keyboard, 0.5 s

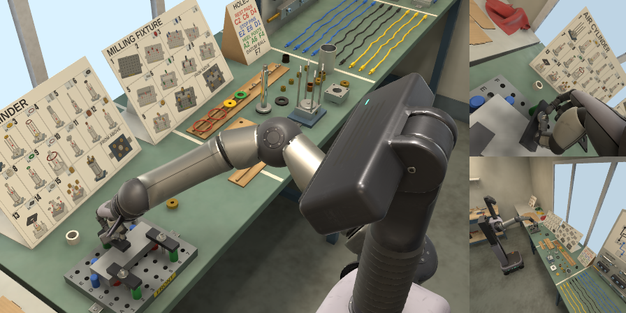R -272 899 793, 0 100 0, -74 -1 68, 8, tips 14 24 90, 15 53 92, 5 37 54, -9 36 48. Base. Camera 1819, 0 65 76, 100 1 0

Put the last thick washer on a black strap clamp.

> f2 z3 thumb 0 -6 2 index -1 7 1
